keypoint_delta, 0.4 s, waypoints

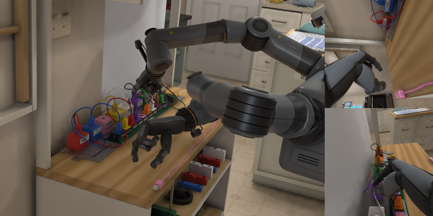R -41 524 1597, -60 76 26, 59 20 78, 0, tips 16 34 123, 24 48 123, 6 44 68, -13 41 61. L 3 544 1105, -29 65 -71, 96 23 -17, 18, tips 17 -22 123, 26 -70 125, 6 -44 75, -13 -40 66. Base. Camera 607, 3 34 94, 100 -8 0

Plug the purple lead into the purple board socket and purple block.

R495509498503504498503504498t501504500i500503501m500500503r500500503 L497501502496499499505502498t500500500i500500500m500500500r500500500 B500500500
